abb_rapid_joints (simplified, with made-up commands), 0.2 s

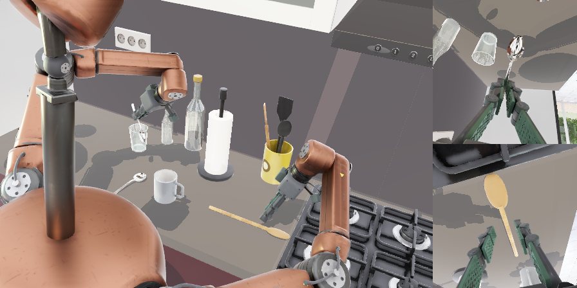R joints 76 39 -37 63 -93 103 111, 661 -89 77, -11 36 -93, -96 -28 0, 40. L joints 127 72 -113 87 -99 107 -70, 588 466 224, 3 72 -69, -99 10 6, 7. Torso joints 326. Camera -228 -565 897, 67 54 -51, 66 -74 8
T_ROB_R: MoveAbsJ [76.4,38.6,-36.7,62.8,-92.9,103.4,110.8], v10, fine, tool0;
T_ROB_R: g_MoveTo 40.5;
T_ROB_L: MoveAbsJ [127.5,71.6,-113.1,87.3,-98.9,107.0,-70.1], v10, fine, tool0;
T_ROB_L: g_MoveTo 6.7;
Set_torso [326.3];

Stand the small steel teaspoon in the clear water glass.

T_ROB_R: MoveAbsJ [76.5,38.6,-36.8,62.8,-93.0,103.3,111.0], v10, fine, tool0;
T_ROB_L: MoveAbsJ [126.8,74.7,-116.3,87.2,-110.6,97.4,-78.0], v300, fine, tool0;
T_ROB_L: g_MoveTo 0.0;
